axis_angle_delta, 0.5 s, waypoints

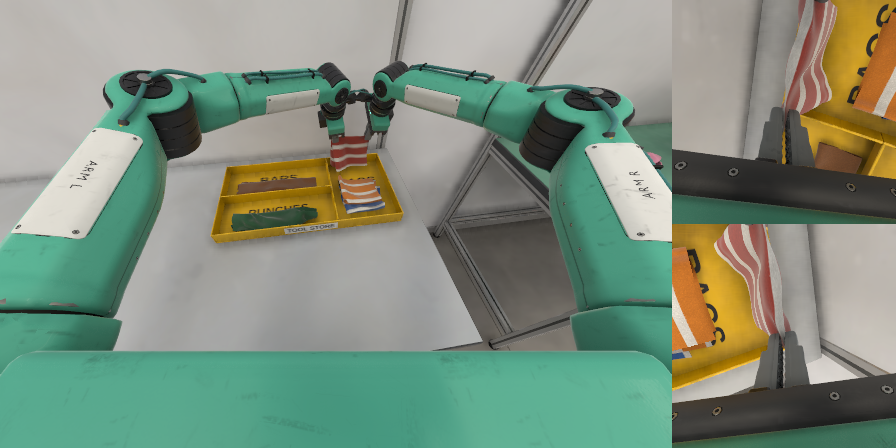R 832 -108 945, 38 15 -91, 91 13 40, 4. L 816 2 946, 41 -3 -91, -90 -15 -40, 5. Base. Head 0 52. Camera 132 -1 1359, 61 0 -79, 0 -100 0

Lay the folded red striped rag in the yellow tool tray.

right position: -1.5 -0.7 -2.8; rotation: 0.05 -1.00 -0.08 0.8; gripper: 0.0
left position: -1.5 -0.8 -2.7; rotation: 0.46 -0.89 0.00 0.8; gripper: 0.6
base: 0.0 0.0 0.0
head: 0.1 0.0
